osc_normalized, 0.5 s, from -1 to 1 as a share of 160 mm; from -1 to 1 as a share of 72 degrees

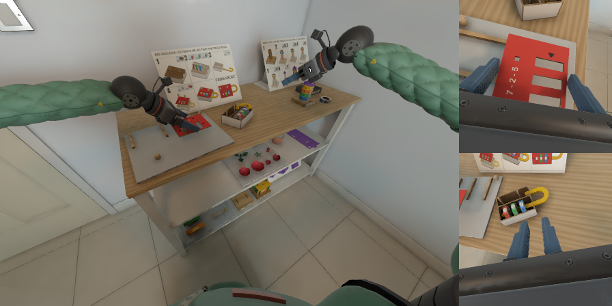R 750 -283 202, 53 57 -63, 73 -68 0, 20. L 662 105 93, 34 -64 -69, -88 -48 1, 107. Base. Camera 141 -7 410, 72 -6 -69, -8 -100 0

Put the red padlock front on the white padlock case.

[0.005, -0.010, -0.007, 0.000, 0.000, 0.000, 0.63, 0.480, -0.678, 0.170, 0.003, 0.001, 0.193, -0.84, 0.000, 0.000, 0.001]
